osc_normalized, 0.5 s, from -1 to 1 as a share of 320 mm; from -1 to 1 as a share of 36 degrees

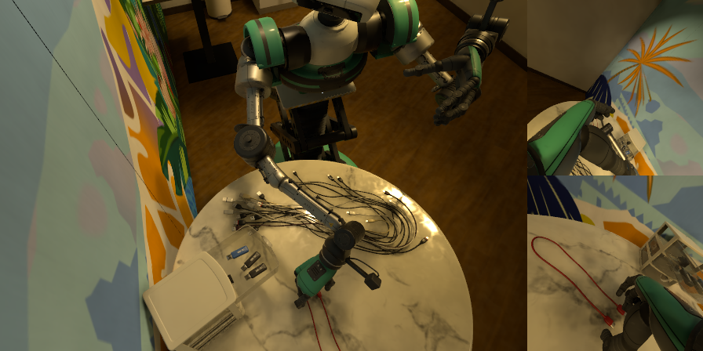R 708 -260 17, 11 2 -99, 25 -97 0, 43, tips 16 7 118, 15 86 119, 6 44 74, -10 40 66, -21 39 59. L 490 25 432, -1 -98 -21, -100 0 5, 96, tips 15 12 123, 21 -106 124, 4 -106 125, -13 -107 122, -28 -104 102. Camera 878 -379 859, -56 9 -82, 26 96 -7

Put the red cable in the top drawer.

[0.000, -0.005, -0.037, 0.000, 0.000, 0.000, 0.10, 0.000, 0.000, 0.000, 0.000, 0.000, 0.000, 0.000, 0.000, 0.000, 0.000, 0.000, 0.000, 0.000, 0.000, 0.000, 0.000, 0.000, 0.000, 0.000, 0.000, 0.000, -1.00, 0.000, 0.000, 0.000, 0.000, 0.000, 0.000, 0.000, 0.000, 0.000, 0.000, 0.000, 0.000, 0.000, 0.000, 0.000]
